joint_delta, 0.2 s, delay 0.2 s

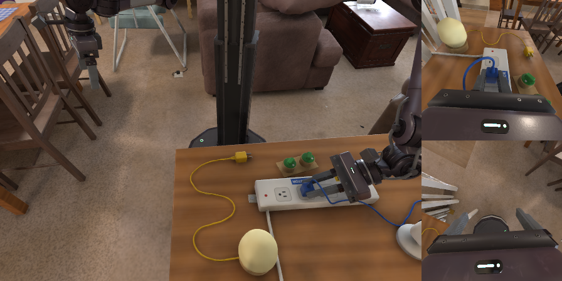R joints -28 5 13 136 18 -97 13, 325 -353 986, 20 -16 -97, -64 -77 0, 110. L joints 33 56 -79 56 -21 55 -155, 447 310 819, 28 -83 -49, -95 -32 0, 25. Torso joints 857. Base. Camera 798 171 1382, -61 -21 -77, -27 96 -5

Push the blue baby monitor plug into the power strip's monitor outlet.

R501502499500500499502500 L501500499499502502500475 B500500500
